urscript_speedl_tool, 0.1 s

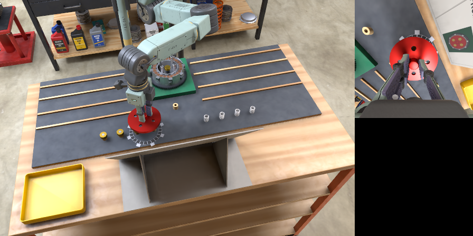R -141 824 657, 0 100 -1, -33 -1 -95, 21. Base. Camera 926, -2 79 61, 100 3 0

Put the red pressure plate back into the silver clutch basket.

speedl(in_tool([0.000, -0.175, -0.076, 0.07, -0.03, 0.27]), a=5)
rq_move(228)
set_base([0.000, 0.000, 0.00])
